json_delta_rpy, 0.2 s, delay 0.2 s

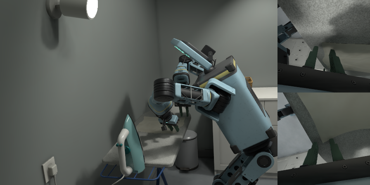R 318 -189 905, -1 -21 -98, 100 -8 0, 30. L 337 95 904, -21 -56 -80, 94 -33 -1, 30. Camera -11 1803 1552, 30 -93 -22, -95 -29 -9

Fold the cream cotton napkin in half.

{"right": {"position": {"x": 0.4, "y": -0.4, "z": -5.0}}, "left": {"position": {"x": 0.6, "y": -0.3, "z": -5.1}}}
